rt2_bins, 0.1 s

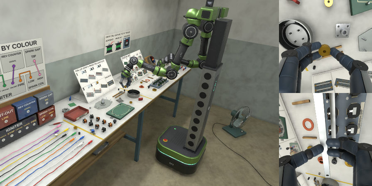R 428 -16 122, 28 1 -96, -96 -2 -28, 5, tips 0 -12 129, 12 10 130, -12 10 131. L 486 484 124, 0 0 -100, 36 93 0, 16, tips 0 17 145, 12 -17 145, -12 -16 146. Base. Camera -474 1894 914, 44 -78 -45, -84 -53 9

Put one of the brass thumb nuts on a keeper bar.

0 128 128 128 128 128 128 255 128 128 128 128 128 128 128 128 128 128 128 128 128 128 128 252 128 128 128 128 128 128 128 128 128 128 124 128
